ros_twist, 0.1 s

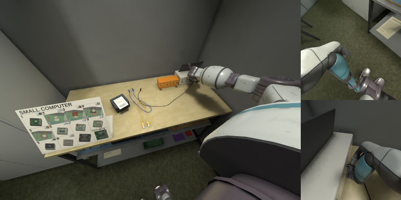R 635 -824 839, 45 -10 -88, -37 -92 -8, 0, tips 24 42 134, 27 69 136, 9 55 79. L 138 238 651, -18 -44 -88, -40 -79 47, 119, tips 21 14 152, 30 -130 154, 6 -130 154. Base. Head -31 49. Camera 149 -39 1495, 56 -33 -75, -51 -86 0

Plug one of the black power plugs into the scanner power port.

right_twist: {linear: {x: 0.000, y: 0.000, z: 0.000}, angular: {x: 0.00, y: 0.00, z: 0.00}}
right_gripper: {position: 0.001}
right_thumb: {thumb_x: -0.004, thumb_y: -0.016, thumb_z: 0.004}
right_index: {index_x: -0.004, index_y: 0.016, index_z: 0.000}
right_middle: {middle_x: 0.000, middle_y: 0.000, middle_z: 0.000}
left_twist: {linear: {x: 0.000, y: 0.000, z: 0.000}, angular: {x: 0.00, y: 0.00, z: 0.00}}
left_gripper: {position: 0.119}
left_thumb: {thumb_x: 0.000, thumb_y: 0.000, thumb_z: 0.000}
left_index: {index_x: 0.000, index_y: 0.000, index_z: 0.000}
left_middle: {middle_x: 0.000, middle_y: 0.000, middle_z: 0.000}
cmd_vel: {linear: {x: 0.000, y: 0.000}, angular: {z: 0.00}}
head: {pan: 0.00, tilt: 0.00}
